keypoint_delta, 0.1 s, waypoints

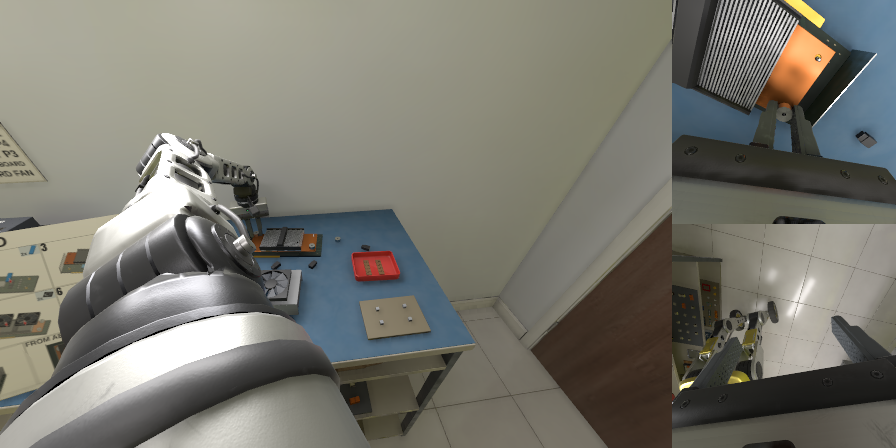R 394 217 -258, 0 100 0, 54 0 -84, 110. L -278 477 619, 0 100 0, -95 0 -30, 18. Base. Head 57 36. Camera 1360, 0 58 81, 100 0 0

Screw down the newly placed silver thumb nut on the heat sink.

R500501500 L500500500518500504482500497 B500500500 E499500
